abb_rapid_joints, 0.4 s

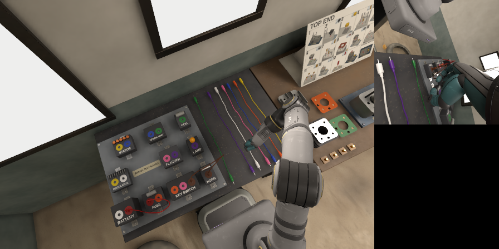R joints 17 36 -30 96 -134 -98 3, 386 -135 128, 23 27 -94, -36 92 17, 10, tips 14 24 90, 15 55 92, 5 36 62. Torso joints 583. Base. Camera 282 130 901, 35 -11 -93, -45 -89 -6
MoveAbsJ [16.7,36.2,-29.7,95.8,-133.7,-97.9,3.0], vmax, fine, tool0;
g_MoveTo 9.6;
Set_thumb [14.0,23.5,90.2];
Set_index [14.5,55.3,91.9];
Set_middle [5.4,36.1,61.9];
Set_torso [583.2];
Set_base [0.0,0.0,0.0];

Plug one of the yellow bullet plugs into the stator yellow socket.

MoveAbsJ [28.4,56.2,-35.6,65.6,-138.3,-110.2,19.2], vmax, fine, tool0;
g_MoveTo 10.1;
Set_thumb [13.3,23.4,90.3];
Set_index [14.2,55.5,91.8];
Set_middle [5.4,36.4,61.7];
Set_base [0.0,-0.1,0.0];
